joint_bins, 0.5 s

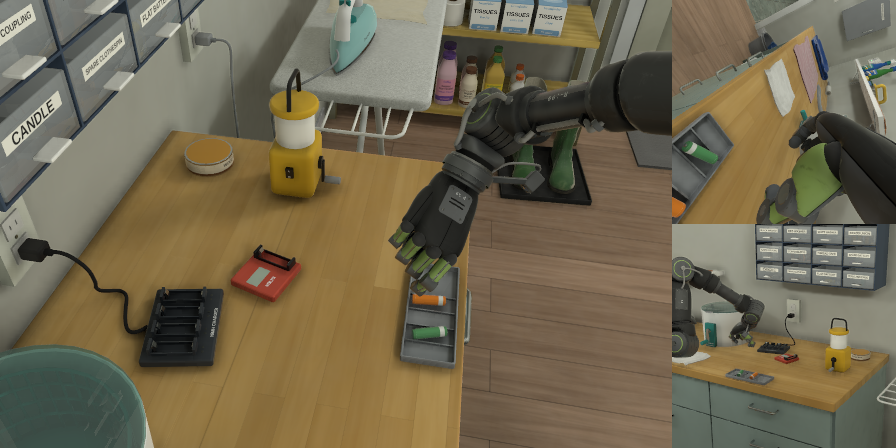R joints 162 -15 -47 127 -105 75 17, 399 -250 128, 43 -11 -89, 31 95 3, 35, tips 18 16 101, 19 84 100, 6 50 70, -12 46 63, -26 44 57. Torso joints 735. Camera 543 322 704, -5 -76 -65, -100 6 1

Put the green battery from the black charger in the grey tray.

128 126 128 122 126 131 138 108 128 128 128 128 128 128 128 128 128 128 128 128 128 128 129 128
